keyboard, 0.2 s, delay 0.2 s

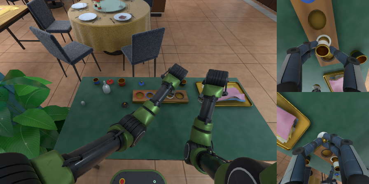R 384 612 428, 0 100 0, -67 0 -74, 0, tips 0 -9 144, 12 9 147, -12 4 145. L 216 642 505, 0 100 0, 38 0 92, 28, tips 0 23 145, 12 -21 147, -12 -22 146. Base. Head 0 52. Camera 727, 0 79 61, 100 0 0

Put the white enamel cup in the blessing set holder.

L> f3 w2 x15
